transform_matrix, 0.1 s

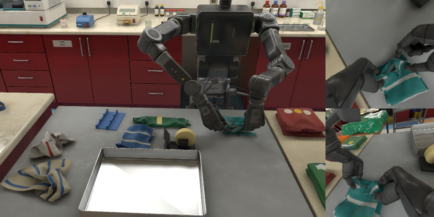R 553 -34 833, -13 70 -70, 98 0 -18, 13, tips 15 27 124, 15 66 125, 6 43 74, -10 40 66, -21 39 59. L 546 58 832, -62 0 -79, -79 0 62, 0, tips 16 -39 124, 17 -53 124, 7 -45 62, -10 -43 56, -22 -42 51. Base. Camera 1579 -262 1520, -86 -4 -51, -5 100 0
right matrix: 0.129 0.984 -0.126 0.553 0.711 -0.004 0.704 -0.034 0.692 -0.180 -0.699 0.833; gripper: 0.013; thumb: 0.015 0.027 0.124; index: 0.015 0.066 0.125; middle: 0.006 0.043 0.074; ring: -0.010 0.040 0.066; little: -0.021 0.039 0.059
left matrix: 0.000 -0.786 -0.618 0.546 -1.000 -0.002 0.002 0.058 -0.003 0.618 -0.786 0.832; gripper: 0.000; thumb: 0.016 -0.039 0.124; index: 0.017 -0.053 0.124; middle: 0.007 -0.045 0.062; ring: -0.010 -0.043 0.056; little: -0.022 -0.042 0.051
base: 0.000 0.000 0.000

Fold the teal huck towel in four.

right matrix: 0.086 0.993 -0.081 0.565 0.729 -0.008 0.685 -0.041 0.680 -0.118 -0.724 0.832; gripper: 0.017; thumb: 0.015 0.025 0.124; index: 0.014 0.069 0.125
left matrix: 0.000 -0.786 -0.618 0.546 -1.000 -0.002 0.003 0.058 -0.004 0.618 -0.786 0.832; thumb: 0.016 -0.050 0.119; index: 0.018 -0.044 0.121
